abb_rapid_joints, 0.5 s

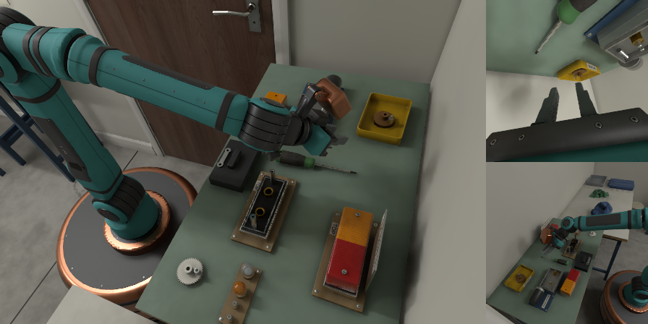R joints 10 -2 110 54 45 -77, 758 3 110, 64 46 -62, -59 81 0, 30. Camera 702 -528 693, -20 60 -78, 98 14 -14
MoveAbsJ [10.2,-1.9,109.7,53.8,45.0,-76.9], vmax, fine, tool0;
g_MoveTo 30.2;

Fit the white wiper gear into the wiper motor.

MoveAbsJ [23.0,-8.9,116.7,54.0,52.4,-82.7], vmax, fine, tool0;
